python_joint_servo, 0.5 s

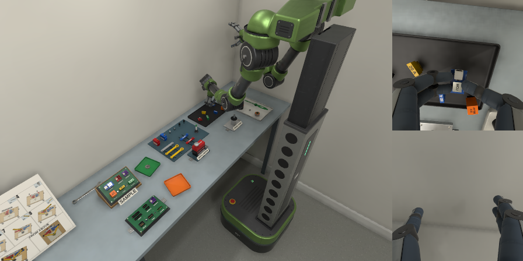R joints 10 15 135 0 -112 0, 614 -314 463, 96 -17 -21, 20 -4 98, 126, tips 0 -75 146, 12 74 147, -12 74 147. L joints -24 21 67 36 -71 110, 553 -52 40, 0 2 -100, 6 -100 -2, 14, tips 0 15 126, 12 -16 129, -12 -16 130. Torso joints 752. Base. Camera -409 1086 1077, 53 -54 -65, -72 -70 -1
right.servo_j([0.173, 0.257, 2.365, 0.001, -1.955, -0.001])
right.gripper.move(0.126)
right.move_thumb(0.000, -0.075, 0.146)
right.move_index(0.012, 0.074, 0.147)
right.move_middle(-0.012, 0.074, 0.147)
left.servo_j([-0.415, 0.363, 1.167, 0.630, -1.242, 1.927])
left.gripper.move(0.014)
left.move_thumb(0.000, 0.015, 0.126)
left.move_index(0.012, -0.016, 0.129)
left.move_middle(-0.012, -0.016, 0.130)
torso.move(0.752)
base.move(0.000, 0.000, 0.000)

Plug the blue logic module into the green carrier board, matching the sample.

left.servo_j([-0.409, 0.353, 1.244, 0.635, -1.297, 1.961])
left.gripper.move(0.000)
left.move_thumb(0.000, -0.007, 0.109)
left.move_index(0.012, 0.001, 0.118)
left.move_middle(-0.012, 0.003, 0.118)
